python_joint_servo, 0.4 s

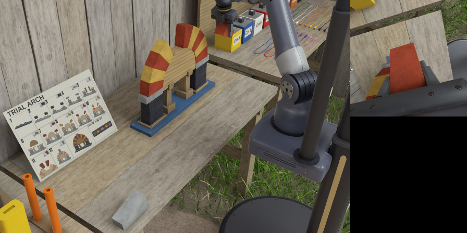R joints 28 44 58 -11 72 -117, 553 -303 324, 1 -20 -98, -100 -3 0, 50. Torso joints 528. Base. Camera -348 1350 1197, 47 -66 -59, -81 -59 1
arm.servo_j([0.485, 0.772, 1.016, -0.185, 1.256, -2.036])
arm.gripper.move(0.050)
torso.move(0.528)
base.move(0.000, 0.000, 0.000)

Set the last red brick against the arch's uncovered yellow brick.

arm.servo_j([0.419, 0.756, 0.794, -0.024, 1.588, -2.005])
arm.gripper.move(0.041)
